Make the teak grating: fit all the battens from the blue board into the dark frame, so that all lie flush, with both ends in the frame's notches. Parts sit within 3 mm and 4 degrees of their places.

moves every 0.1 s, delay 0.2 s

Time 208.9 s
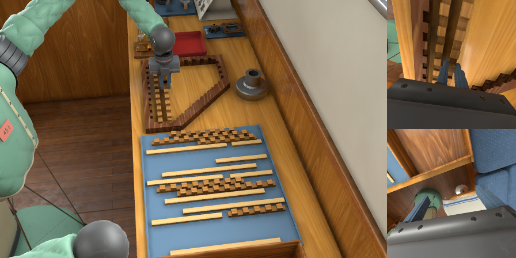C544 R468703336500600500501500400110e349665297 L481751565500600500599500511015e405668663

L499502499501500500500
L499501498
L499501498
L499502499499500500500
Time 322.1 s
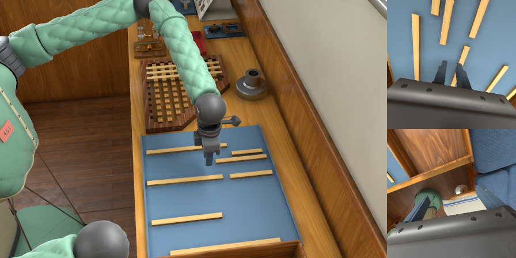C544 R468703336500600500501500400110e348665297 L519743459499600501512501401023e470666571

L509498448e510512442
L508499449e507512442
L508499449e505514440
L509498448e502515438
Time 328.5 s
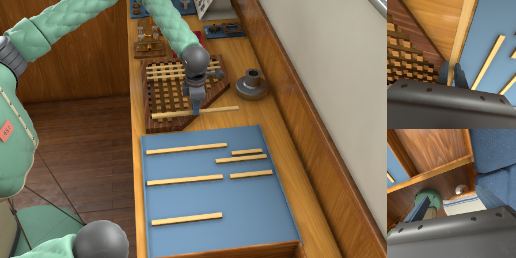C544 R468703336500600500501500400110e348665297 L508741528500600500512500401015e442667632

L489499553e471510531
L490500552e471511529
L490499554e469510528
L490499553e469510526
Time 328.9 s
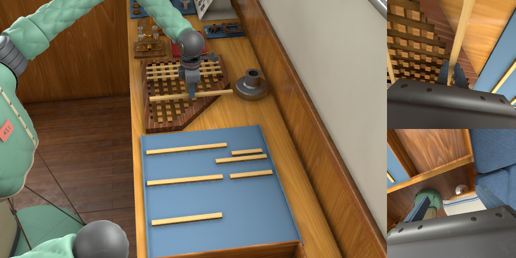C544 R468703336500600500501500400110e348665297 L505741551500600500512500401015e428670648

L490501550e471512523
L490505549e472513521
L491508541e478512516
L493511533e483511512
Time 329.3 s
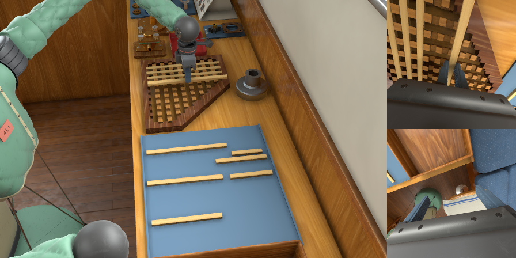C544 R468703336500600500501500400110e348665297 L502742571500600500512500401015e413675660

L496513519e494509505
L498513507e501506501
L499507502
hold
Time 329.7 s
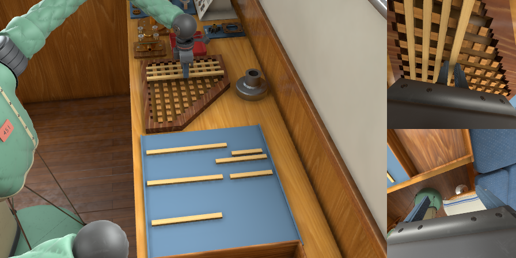C544 R468703336500600500501500400110e348665297 L501748580500600500512500401015e407679664

hold
hold
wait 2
L499500500
hold
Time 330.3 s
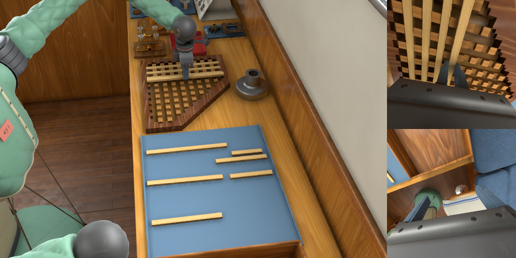C544 R468703336500600500501500400110e349665297 L501748580500600500512500401015e407679664

L499499500
hold
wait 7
L500502501
L501505501500500499500
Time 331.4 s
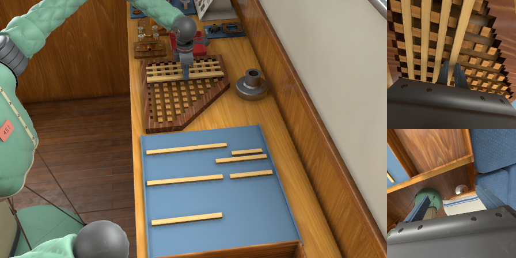C544 R468703336500600500501500400110e349665297 L501748580500600500512500401015e407679664

L501505501
L499503501
L498501501
L497500500
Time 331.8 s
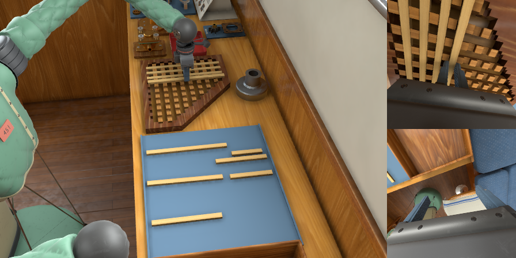C544 R468703336500600500501500400110e349665297 L501751580501600500512500401015e408680664

L496500500
L497501501500500501500
L499501501
L501501501
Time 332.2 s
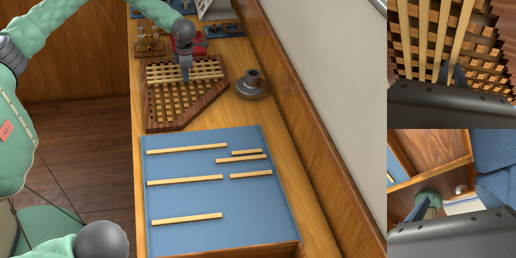C544 R468703336500600500501500400110e348665297 L501751580501600500512500401015e408680664

hold
L499500501
hold
hold
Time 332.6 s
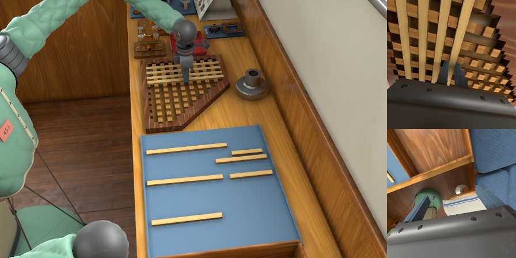C544 R468703336500600500501500400110e349665297 L501752580500600500512500401015e408680664

L499500501500500500510
L499500501500500500508
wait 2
L499496500
L499488498
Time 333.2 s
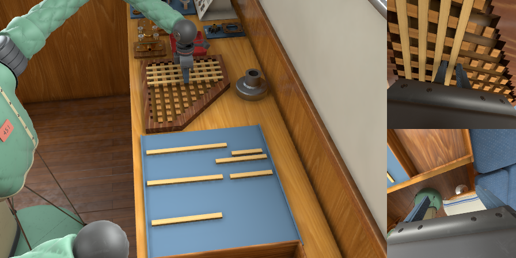C544 R468703336500600500501500400110e349665297 L501752580500600500512500401023e408680664

L499483489
L500483476e517487488
L501485463
L502489452
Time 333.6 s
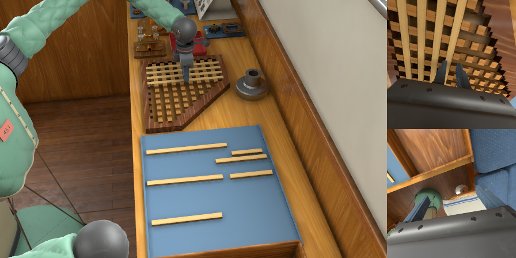C544 R468703336500600500501500400110e348665297 L501746574500600500512500401023e411677662

L502494447e538489473
L502497447e537487471
L501498445499500500500e538489468
L500499445e538494467
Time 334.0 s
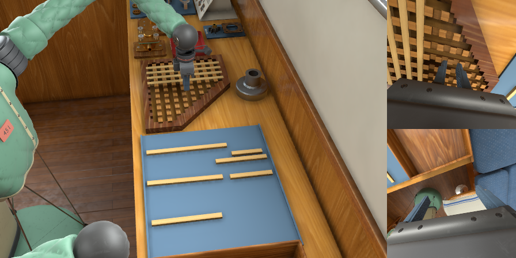C544 R468703336500600500501500400110e349665297 L501743552500600501512501401023e424671651

L501498445e538493464
L502498446e537493462
L502499446e536495460
L501499446e535496458
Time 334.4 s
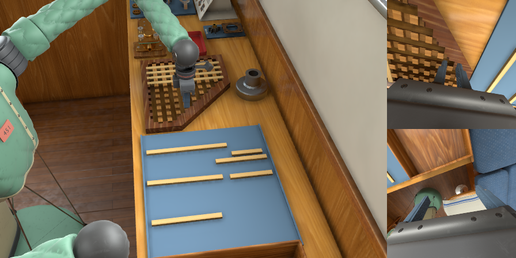C544 R468703336500600500501500400110e348665297 L501743527500600500512500401023e439667635

L501500446e533497458
L501500448e531498457
L501502452e528500458
L501505460e524503463
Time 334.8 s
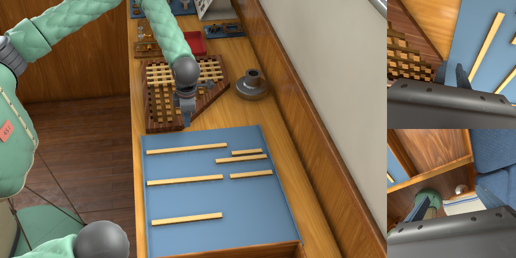C544 R468703336500600500501500400110e348665297 L501744503500600500512500401023e452664617

L500508472
L499511484
L500509494
hold
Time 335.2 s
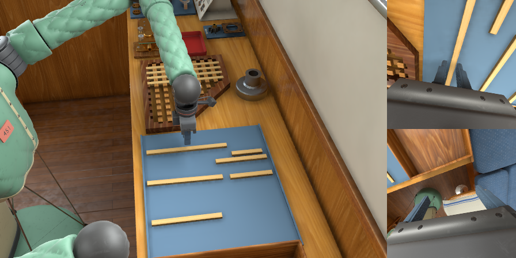C544 R468703336500600500501500400110e348665297 L501748489500600500512500401023e459666606

hold
hold
hold
L498504501
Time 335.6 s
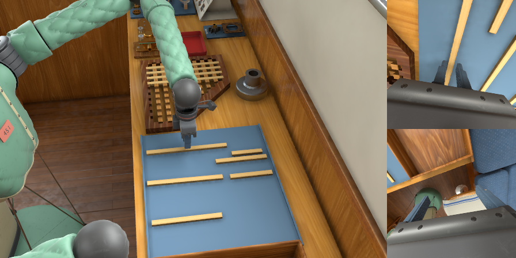C544 R468703336500600500501500400110e348665297 L502749488500600500512500401023e459666605

L498508501
L498510501
L499509501
L499507501
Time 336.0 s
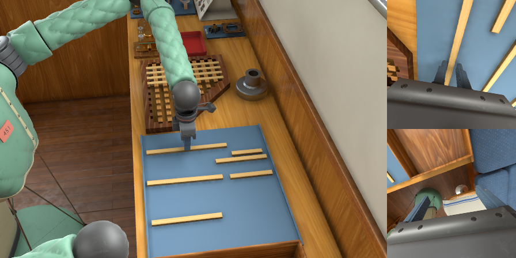C544 R468703336500600500501500400110e348665297 L501752488500600500512500401023e460668605

L499504501
hold
hold
L499498500500500500477
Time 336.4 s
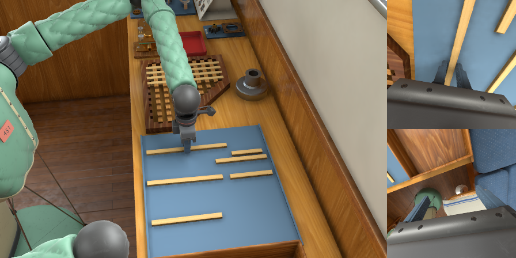C544 R468703336500600500501500400110e348665297 L501755488500600500512500401023e460670605

hold
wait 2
L499498501
L499491501e501496496
L499482503
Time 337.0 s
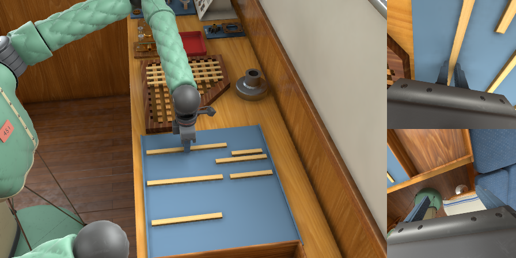C544 R468703336500600500501500400110e348665297 L501755488500600500512500401015e460669605

L498475510
L497472519
L496476534e484494524
L496482546e478497533
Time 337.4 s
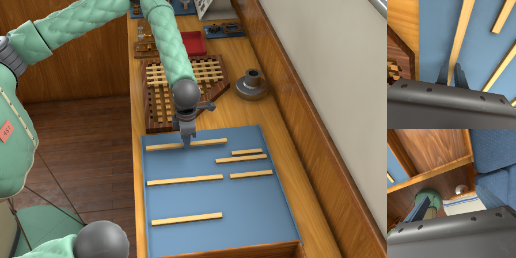C544 R468703336500600500501500400110e348665297 L501747491500600500512500401015e457665609

L495490553e476503536
L495494555e474506538
L495497555e473507537
L494499553e473509534
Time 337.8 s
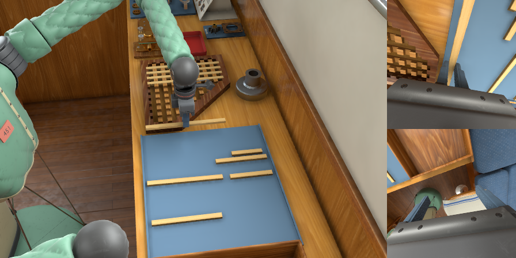C544 R468703336500600500501500400110e348665297 L500741511500600500512500401015e445665627

L495499555e471510534
L495499556e470510532
L495499555e470511530
L495500554e469512529
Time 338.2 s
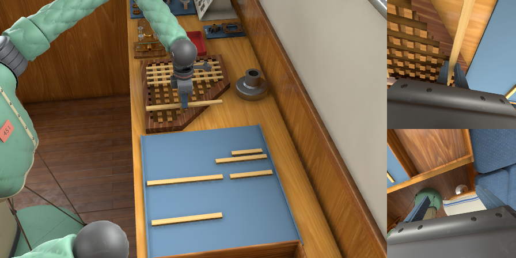C544 R468703336500600500501500400110e348665297 L499741535500600500512500401015e431668644

L495501554e470513526
L495504551e472513523
L496508542e478511517
L497512533e485512512
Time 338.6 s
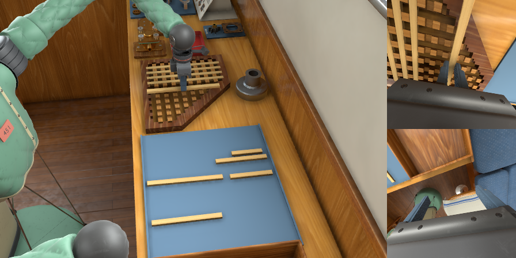C544 R468703336500600500501500400110e348665297 L498741559500600500512500401015e416674657

L498514520e494511506
L498513508e501506501
L499508502
hold
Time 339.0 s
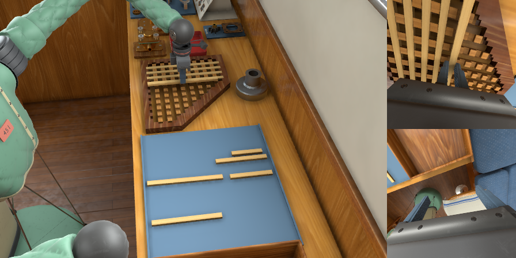C544 R468703336500600500501500400110e348665297 L498747571500600500512500401015e411678662

hold
hold
hold
hold
L499499501
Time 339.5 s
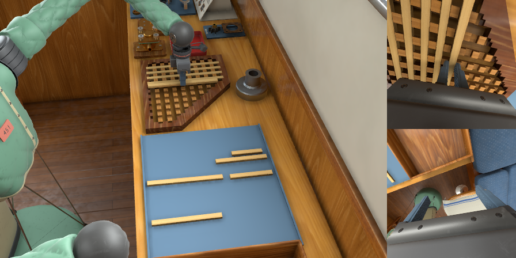C544 R468703336500600500501500400110e349665297 L498749571500600500512500401015e411678662

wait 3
L499501501500500499500
L499503501
L499504501500500499500
L499503501
L498502501
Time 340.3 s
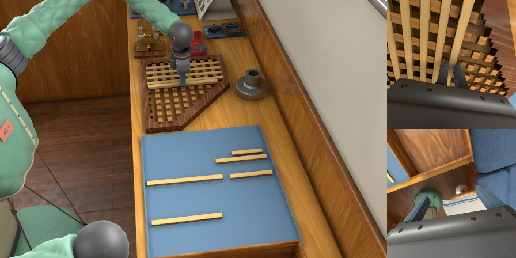C544 R468703336500600500501500400110e348665297 L498750571501600500512500401015e411678662

L497501500
L496500500
L497500501500500501500
L499501501
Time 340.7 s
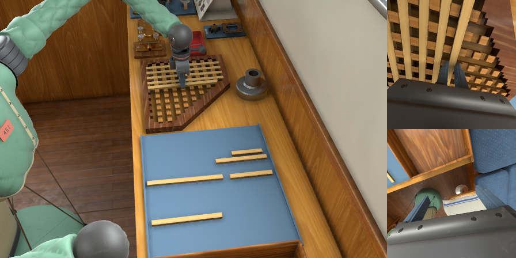C544 R468703336500600500501500400110e349665297 L497751571501600500512500401015e411679662

L500501501499500501500
hold
hold
hold
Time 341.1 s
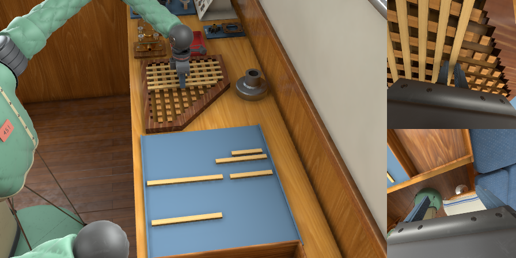C544 R468703336500600500501500400110e348665297 L497752571500600499512500401015e411679662

L499499501500500500510
L499499501500500500508
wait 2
L499495499
L499488497
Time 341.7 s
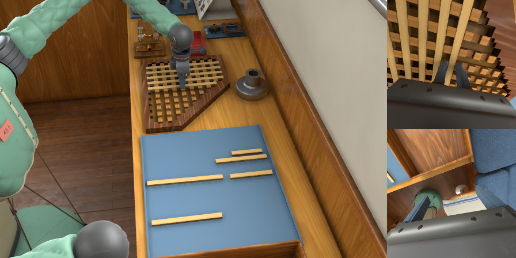C544 R468703336500600500501500400110e349665297 L497752571500600500512500401023e411679662

L500483489
L501483477e519488486
L501486463e528485479
L502490452e535486473
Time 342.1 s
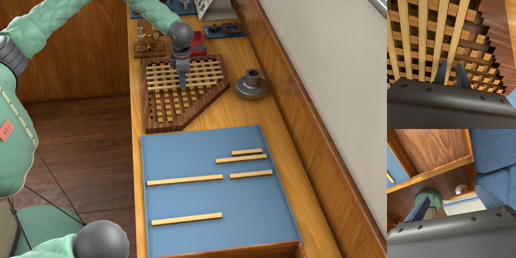C544 R468703336500600500501500400110e348665297 L498746565500600500512500401023e414676659

L502494447e539488469
L502497446500501500500e540491467
L502498446e540492464
L502498446e539493462
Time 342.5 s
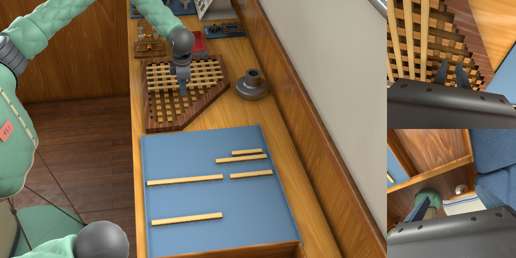C544 R468703336500600500501500400110e349665297 L498743546500600500512500401023e429670647

L502498446e537492461
L502499445e537494458
L502499445e536497457
L502499446e534497455
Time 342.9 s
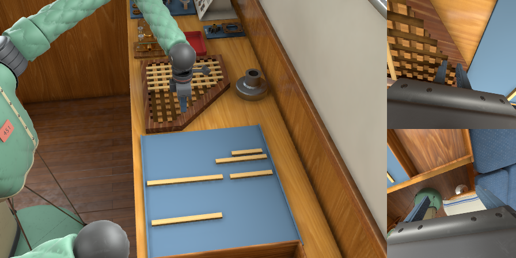C544 R468703336500600500501500400110e348665297 L499743518500600500512500401023e443666630

L503498446499501499500e532497453
L502499447e530499452
L502498447e528499451
L502498446500501500500e527501449
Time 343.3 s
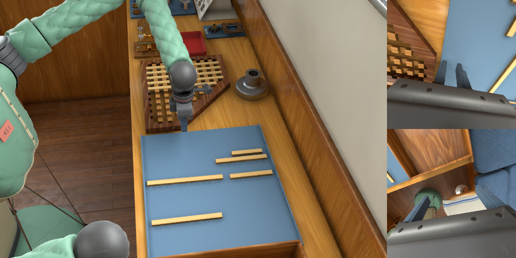C544 R468703336500600500501500400110e348665297 L499743497500600500511500401023e456663610

L502499445e526503447
L502501447e523504448
L502503452e519505452
L501504460e515507459
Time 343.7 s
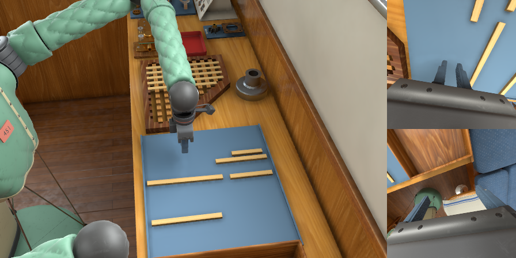C544 R468703336500600500501500400110e348665297 L500743472500600501510501400023e465662588

L500506472
L500509485
L500509493
hold
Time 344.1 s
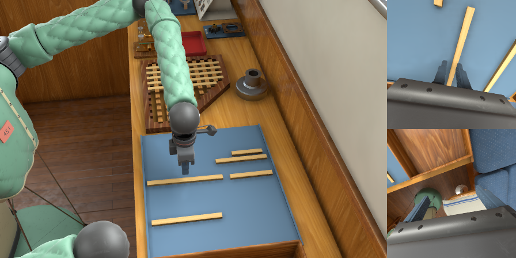C544 R468703336500600500501500400110e348665297 L500747456500600500510501400023e469665576

hold
hold
hold
hold
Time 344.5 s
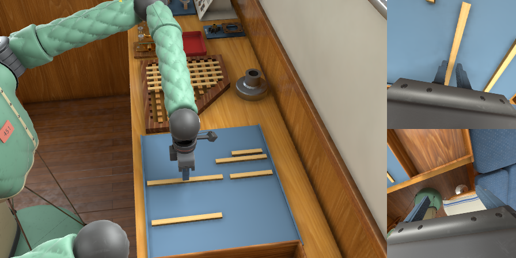C544 R468703336500600500501500400110e348665297 L500749455500600500510500400023e469665575

L499499501
hold
hold
L498498501
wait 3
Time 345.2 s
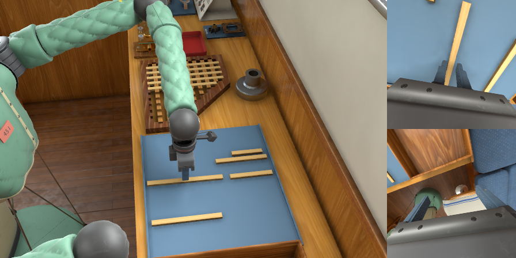C544 R468703336500600500501500400110e348665297 L500749455500600500510500400023e469665575

L499503502
L500508502
L500511501
L499510500
L499508501
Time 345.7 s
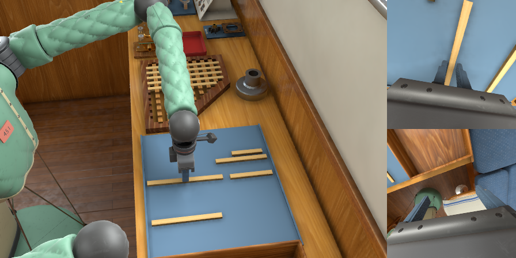C544 R468703336500600500501500400110e348665297 L500752455500600500510500400023e470667575

L499505501
hold
hold
L499498501500500500477
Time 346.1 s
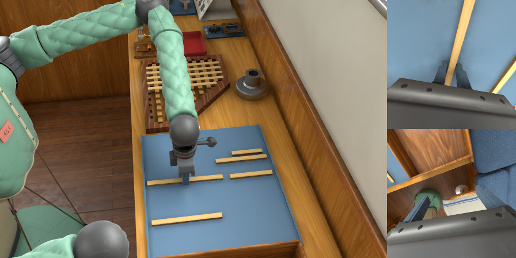C544 R468703336500600500501500400110e348665297 L500755455500600500510500400023e470669575

hold
hold
hold
L499497501
L499491501e500496496
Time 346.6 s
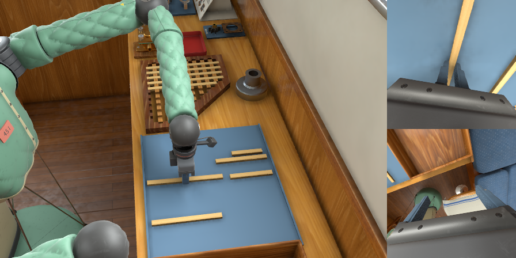C544 R468703336500600500501500400110e348665297 L500755455500600500510500400015e470669575

L499483502
L498474509
L497471519
L496475535
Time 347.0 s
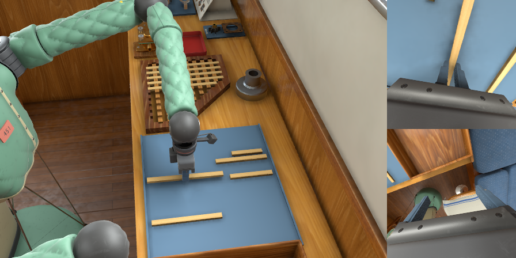C544 R468703336500600500501500400110e348665297 L500747458500600500510500400015e469665576

L494483547e486495538
L495490554e483497542
L495494554500499500500e482501542
L494497554e481505543
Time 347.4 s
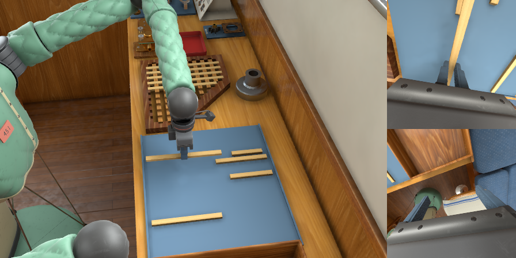C544 R468703336500600500501500400110e348665297 L499741475500600500510500400015e462661594

L494498555e480506542
L494499554e479507540
L494499554e477508539
L494499555500499500500e475508538
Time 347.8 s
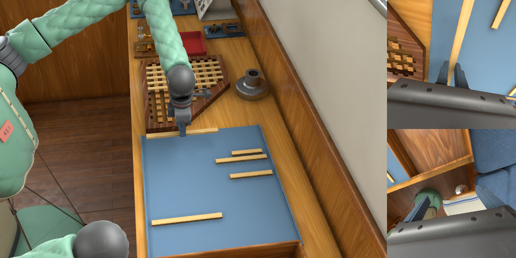C544 R468703336500600500501500400110e348665297 L498741499500600500511500401015e452663616

L494499555e473508537
L494499556e471509537
L494499554e472511533
L495498555e470510532
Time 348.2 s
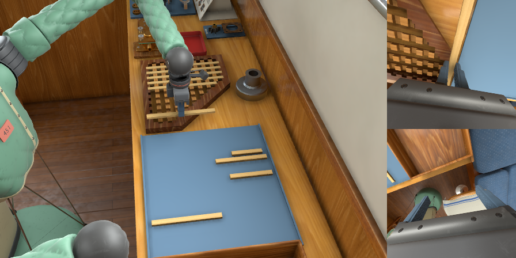C544 R468703336500600500501500400110e348665297 L496741523500600499511499401015e439666635

L494500553e470511530
L494502554501499500500e469512529
L495504551e472514525
L496508543e477514520
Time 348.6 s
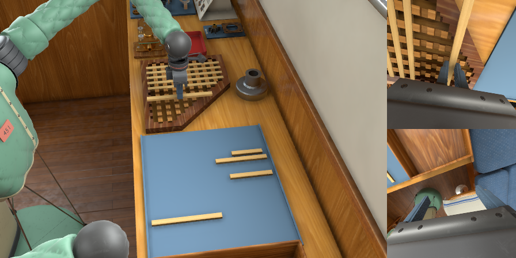C544 R468703336500600500501500400110e348665297 L495742550500600500512500401015e424670651

L496512533e483510514
L498513519500500500500
L499512508
L499508502
